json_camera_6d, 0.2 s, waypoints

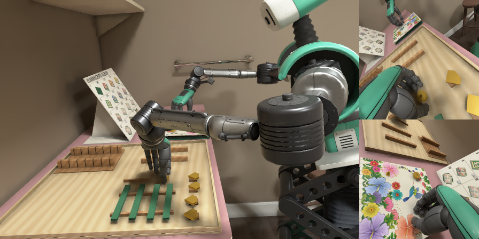R 23 4 1331, 6 96 26, -74 22 -64, 10, tips 15 34 125, 21 59 126, 4 60 125, -13 60 122, -28 62 109. L -41 154 839, 7 96 27, -4 27 -96, 37, tips 15 -21 124, 21 -73 125, 4 -73 125, -12 -74 122, -27 -76 109. Base. Camera 385, -7 -96 -26
{"right": {"position": [0.023, 0.004, 1.331], "rotation": [0.672, 0.152, -0.724, -0.737, 0.222, -0.638], "gripper": 0.010, "thumb": [0.015, 0.034, 0.125], "index": [0.021, 0.059, 0.126], "middle": [0.004, 0.060, 0.125], "ring": [-0.013, 0.060, 0.122], "little": [-0.028, 0.062, 0.109]}, "left": {"position": [-0.041, 0.154, 0.839], "rotation": [0.997, -0.052, -0.060, -0.044, 0.269, -0.962], "gripper": 0.037, "thumb": [0.015, -0.021, 0.124], "index": [0.021, -0.073, 0.125], "middle": [0.004, -0.073, 0.125], "ring": [-0.012, -0.074, 0.122], "little": [-0.027, -0.076, 0.109]}, "base": [0.000, 0.000, 0.000]}

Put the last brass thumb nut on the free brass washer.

{"right": {"position": [0.027, 0.023, 1.338], "rotation": [0.673, 0.144, -0.725, -0.735, 0.236, -0.635], "gripper": 0.020, "thumb": [0.013, 0.028, 0.125], "index": [0.022, 0.066, 0.127], "middle": [0.004, 0.060, 0.126], "ring": [-0.013, 0.060, 0.122], "little": [-0.027, 0.062, 0.109]}, "left": {"position": [-0.043, 0.154, 0.840], "rotation": [0.997, -0.054, -0.060, -0.044, 0.267, -0.963], "gripper": 0.037, "thumb": [0.015, -0.021, 0.124], "index": [0.021, -0.072, 0.125], "middle": [0.004, -0.073, 0.125], "ring": [-0.012, -0.074, 0.122], "little": [-0.027, -0.076, 0.109]}, "base": [0.000, 0.000, 0.000]}
